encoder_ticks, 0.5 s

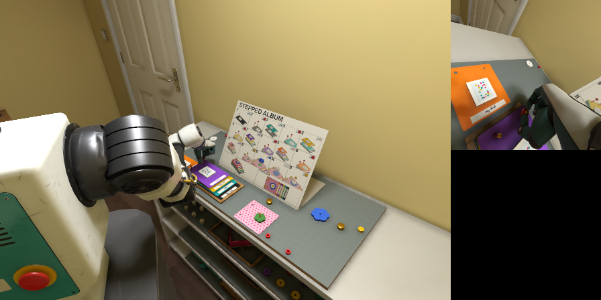R joints 35 6 53 -15 -55 33, 619 -334 860, 0 0 -100, 87 -50 0, 4, tips 18 33 106, 18 60 107, 7 44 66, -10 42 58, -22 41 53. Torso joints 440. Base. Camera -358 -252 1558, 82 -15 -56, -24 -97 -8
2442,2112,2653,1881,1417,2423,4,18,33,106,18,60,107,7,44,66,-10,42,58,-22,41,53,440,0,0,2048

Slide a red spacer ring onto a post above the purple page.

2447,2111,2616,1874,1448,2434,0,18,36,105,19,56,106,7,44,67,-10,41,59,-21,41,53,440,0,0,2048
